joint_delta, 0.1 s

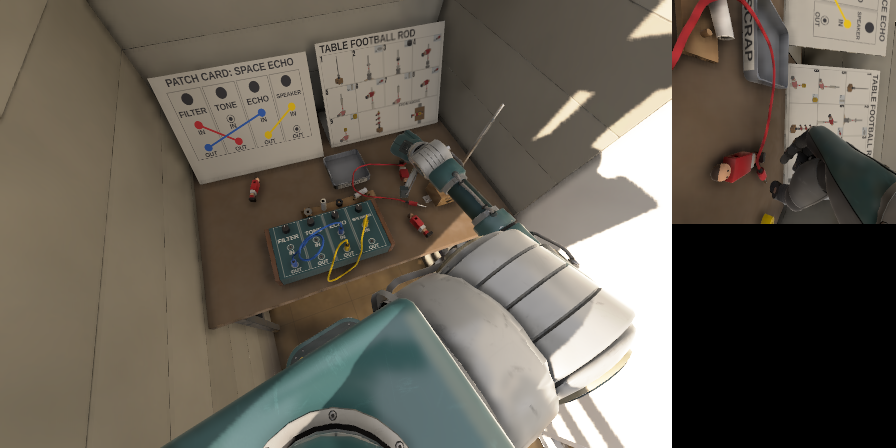R joints -15 45 11 100 17 -42 -23, 474 -517 794, 21 -67 -72, 94 33 -3, 15, tips 15 26 125, 15 69 126, 6 44 75, -10 40 66, -21 40 59. Torso joints 696. Head -30 63. Camera 106 -37 1397, 39 -22 -89, -50 -87 0

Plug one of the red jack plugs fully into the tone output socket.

R502499498492500506498501t500499500i501500500m500500499r500500500l500500500
